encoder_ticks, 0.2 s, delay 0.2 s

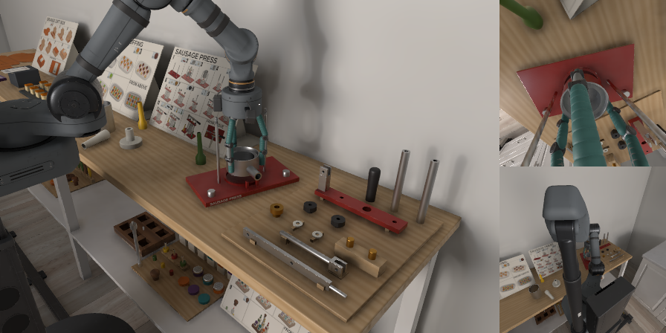R joints 52 -24 33 102 -14 53 -144, 490 -300 67, 0 0 -100, 98 21 0, 88. Torso joints 765. Base. Camera -154 -971 546, 62 62 -47, 71 -71 0
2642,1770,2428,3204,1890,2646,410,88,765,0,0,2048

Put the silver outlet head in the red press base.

2643,1769,2435,3210,1896,2630,415,79,765,0,0,2048
